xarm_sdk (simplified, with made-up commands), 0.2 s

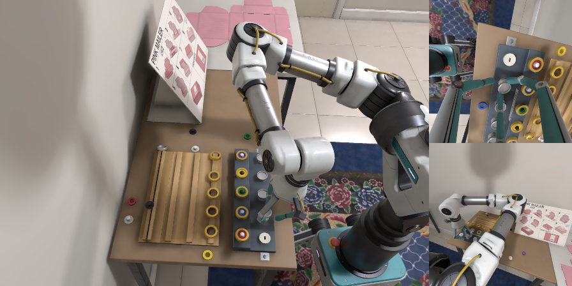R 423 -10 40, 15 -5 -99, 85 -50 15, 33, tips 0 -23 200, 20 11 199, -20 11 199. Camera 651 394 907, -10 -61 -79, -99 14 2
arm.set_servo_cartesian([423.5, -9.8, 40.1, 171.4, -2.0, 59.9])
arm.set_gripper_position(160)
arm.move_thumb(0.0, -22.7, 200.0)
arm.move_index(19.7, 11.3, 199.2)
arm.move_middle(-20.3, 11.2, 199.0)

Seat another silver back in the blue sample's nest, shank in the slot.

arm.set_servo_cartesian([423.4, -10.2, 36.0, 171.4, -2.0, 59.9])
arm.set_gripper_position(90)
arm.move_thumb(0.0, -22.7, 199.3)
arm.move_index(11.4, 10.5, 197.0)
arm.move_middle(-10.3, 10.2, 197.0)
